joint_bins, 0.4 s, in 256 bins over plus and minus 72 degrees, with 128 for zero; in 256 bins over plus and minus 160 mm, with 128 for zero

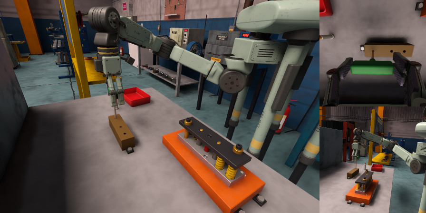R joints 19 108 -76 84 -73 105 -147, 712 235 135, 0 0 -100, -59 81 0, 88. Torso joints 602. Base. Camera 497 738 364, 8 -89 -45, -99 -10 3

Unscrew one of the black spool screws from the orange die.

127 131 130 124 130 131 127 187 128 128 128 128
